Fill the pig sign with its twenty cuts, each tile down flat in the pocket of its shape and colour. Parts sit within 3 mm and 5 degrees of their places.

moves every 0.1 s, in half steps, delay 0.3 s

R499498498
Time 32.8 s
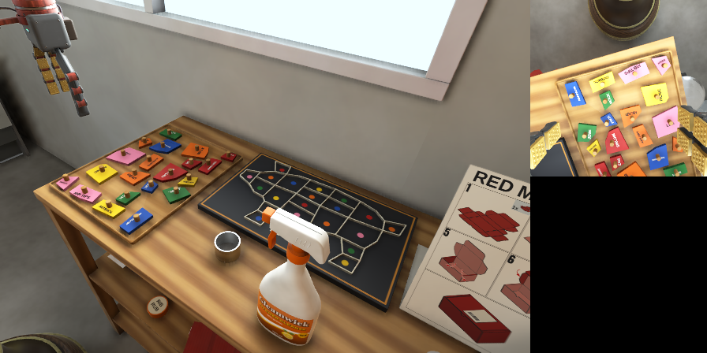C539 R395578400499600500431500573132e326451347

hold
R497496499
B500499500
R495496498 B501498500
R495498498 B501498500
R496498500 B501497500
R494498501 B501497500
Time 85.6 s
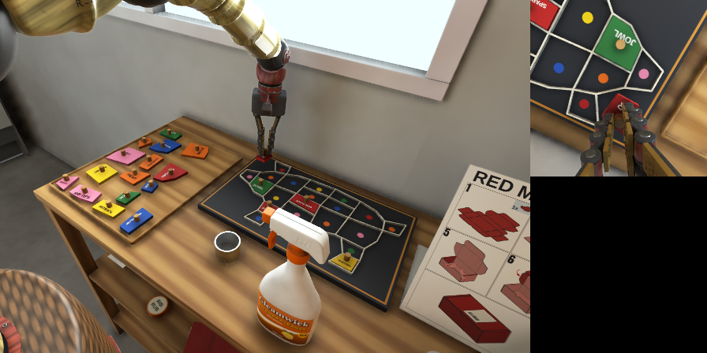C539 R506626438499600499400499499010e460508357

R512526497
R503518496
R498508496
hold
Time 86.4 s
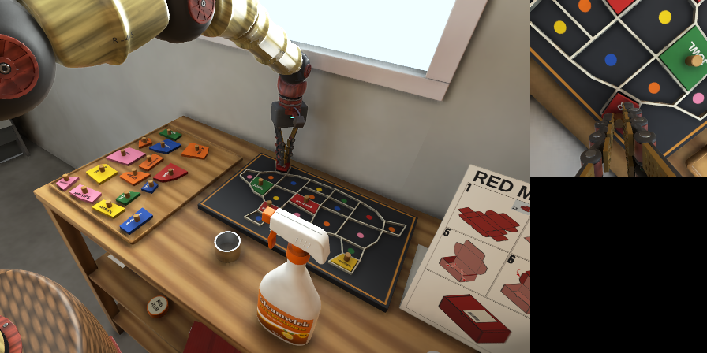C539 R518634437500600500404500472010e466517358

R500504496
R498506496
R498506496
R498508496
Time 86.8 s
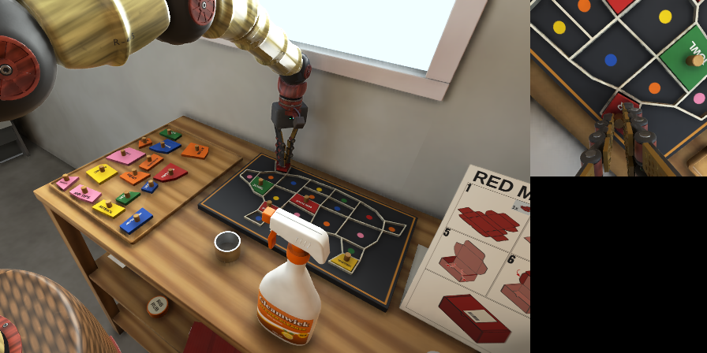C539 R519635437500600500404500473010e466518358

R500508496
hold
hold
R498500496500500500524
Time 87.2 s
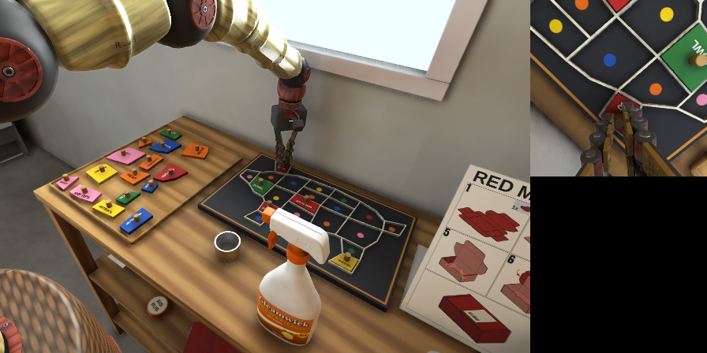C539 R519637437500600500404500473010e467519358

hold
hold
hold
hold
hold
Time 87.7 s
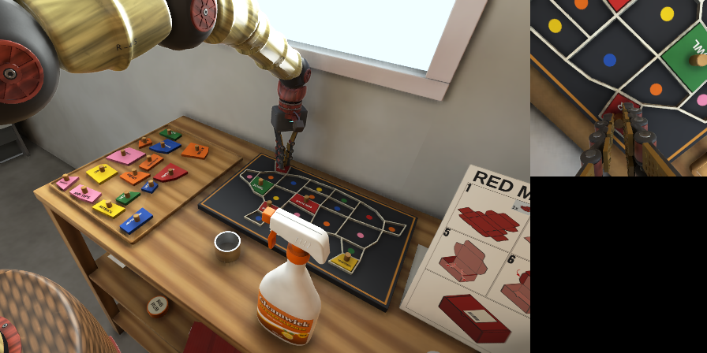C539 R519637437500600500404500473010e467520358

hold
R500494496
hold
hold
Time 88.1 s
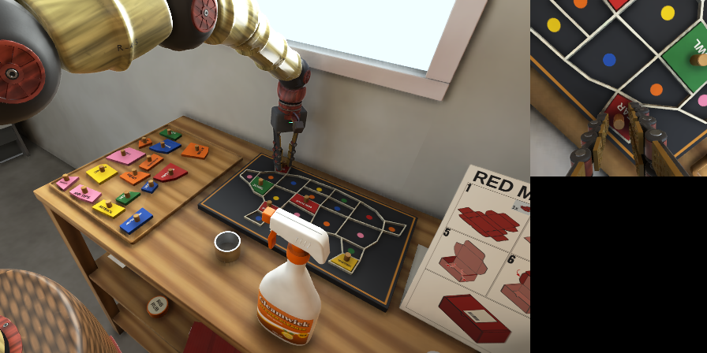C539 R519638438500600500404500473030e467520358

hold
R499494498
R498492496
R498484496
R498476496
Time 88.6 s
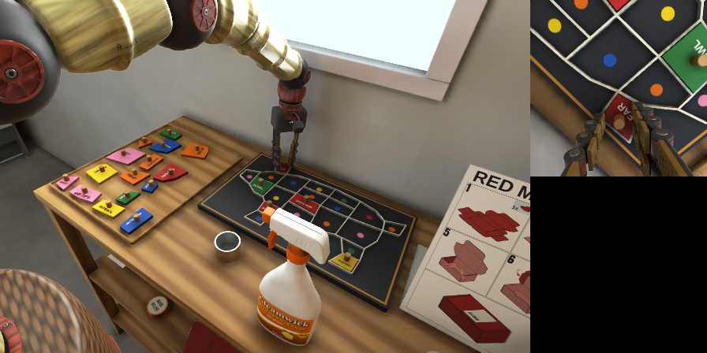C539 R519637437500600500404500473034e467520358

R494466496
R481464493500504500500
R458468491500516500500
R432480488501528502500
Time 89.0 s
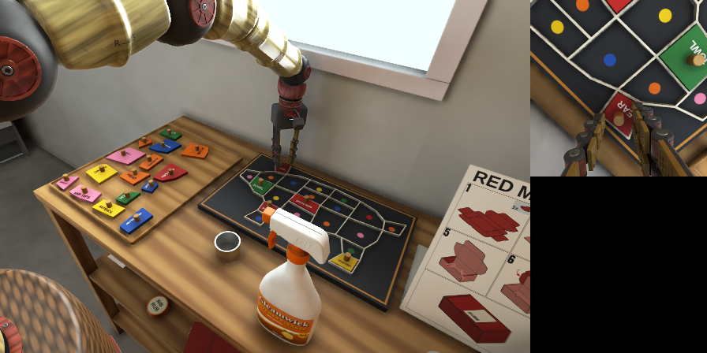C539 R518634437500600500404500473034e466518358

R406488484501544502500
R388494482500556500500
R380496479500566500500
R378496480501570502500
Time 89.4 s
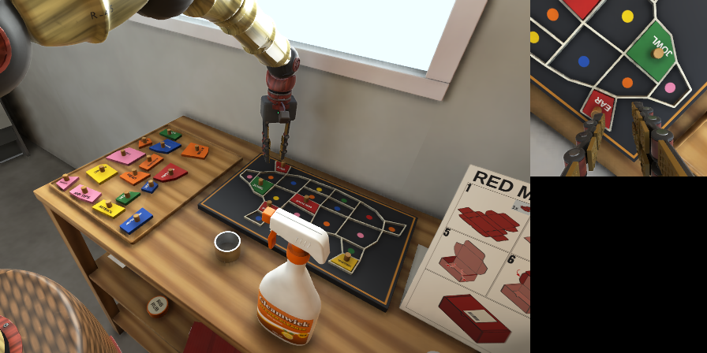C539 R508630436500600500401500487034e462510356

R378496480501572502500
R376496481499572503500
R376498481499572503500
R378498480501572502500
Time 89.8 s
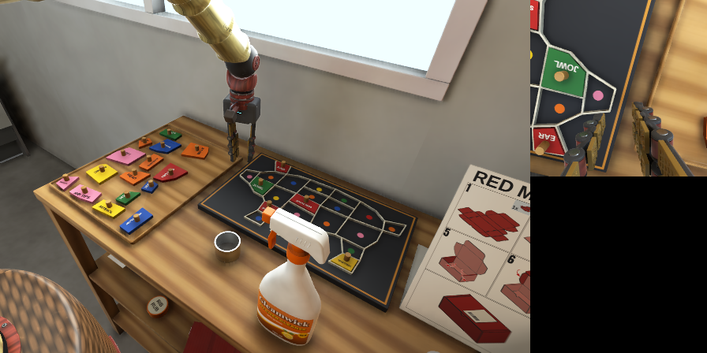C539 R483630432501600501406501534034e449498355

R377504478501572502500
R381508481502568504500
R392514482500560504500
R412514486499546503500
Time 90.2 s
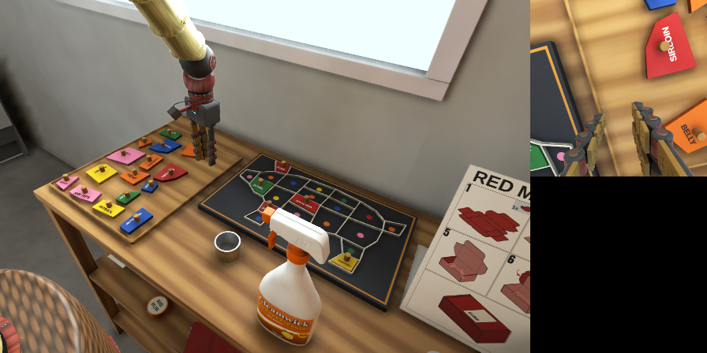C539 R457630428501600500435501576034e436491353

R439512489499530503500
R465506492501516502500
R486500493
hold
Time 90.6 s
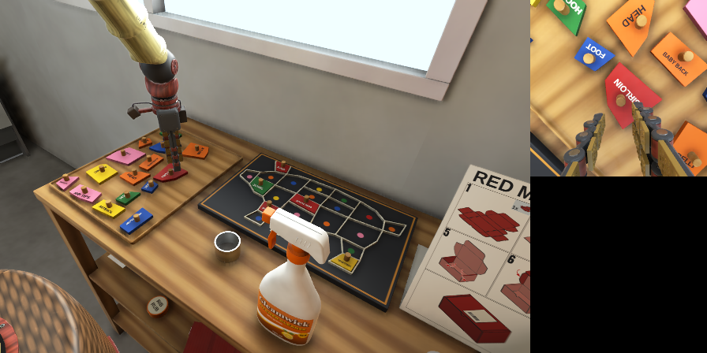C539 R436633425501600500469500595034e424488353

hold
R499500498500500500466
R499518498
R500534496
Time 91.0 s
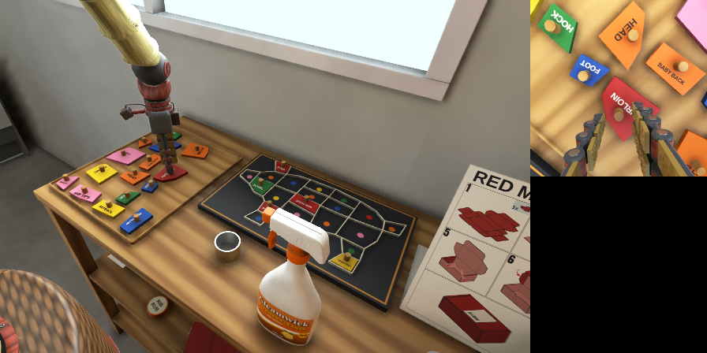C539 R434634424500600500473500596034e422488353

R500528496
hold
hold
hold
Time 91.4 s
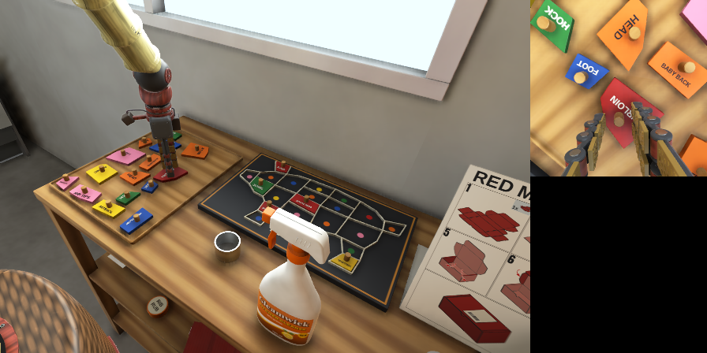C539 R433639424500600500473500596030e422491355

R500496496
hold
hold
R499484498
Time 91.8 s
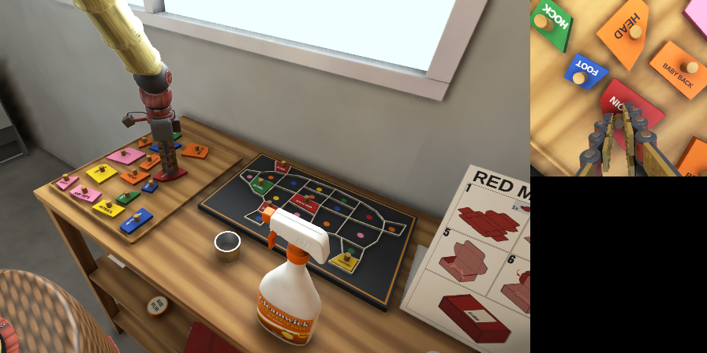C539 R433640424500600500473500596011e423492355

R501468497
R511450495
R525442488500496500500
R550444485500490500500
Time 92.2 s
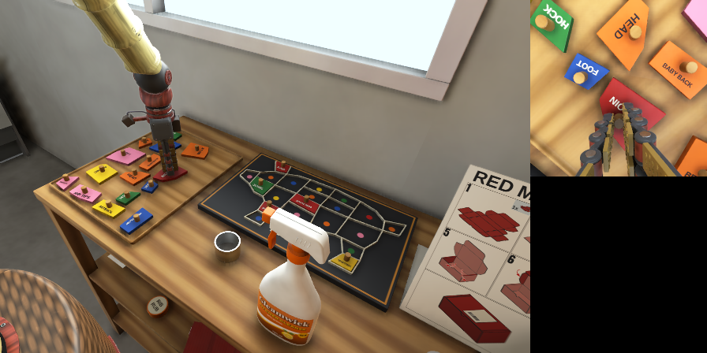C539 R433638425500600500473500596010e423491355

R576456478498482501500
R602476472498474501500
R618490469500466500500
R624496463499462498500
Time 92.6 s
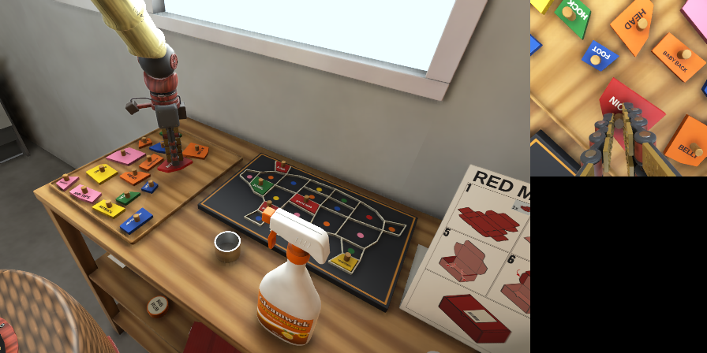C539 R441628423500600500468500595010e425485350

R626496463501460497500
R624496463501460497500
R624496463499458498500
R626498463498458496500
